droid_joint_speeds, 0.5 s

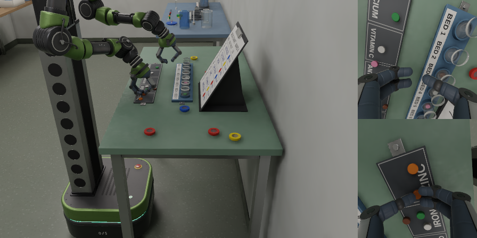R joints -56 -29 106 -44 -66 -97, 262 -91 10, 6 -1 -100, -98 21 -6, 5, tips 0 -12 129, 12 10 131, -12 11 131. L joints -21 -25 115 -28 -54 -138, 366 160 75, 7 2 -100, 98 20 7, 17, tips 0 17 129, 12 -17 130, -12 -17 130. Torso joints 795. Base. Camera 500 -1462 655, -5 87 -49, 100 4 -2

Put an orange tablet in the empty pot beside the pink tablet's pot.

[0.20, 0.06, 0.27, 0.13, -0.11, -0.40, 1.00, 0.000, 0.000, -0.002, 0.000, 0.000, 0.000, 0.000, 0.000, 0.000, -0.30, -0.36, -0.02, -0.33, 0.15, 0.58, 0.86, 0.000, 0.000, 0.000, 0.000, 0.000, 0.000, 0.000, 0.000, 0.000, 0.000, 0.000, 0.000, 0.000]
